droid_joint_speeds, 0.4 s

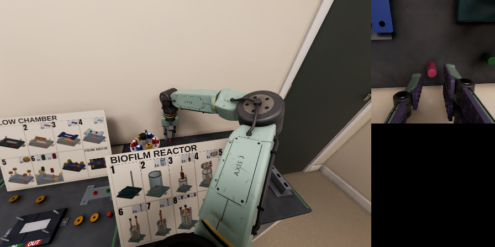R joints 39 117 -103 95 -64 69 -141, 780 88 64, 10 9 -99, -17 98 7, 27. Torso joints 599. Base. Camera 243 0 543, 80 0 -60, 0 -100 0

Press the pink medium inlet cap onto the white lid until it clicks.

[0.00, -0.03, 0.01, 0.00, -0.03, 0.01, 0.01, 0.77, -0.003, 0.000, 0.000, 0.000]
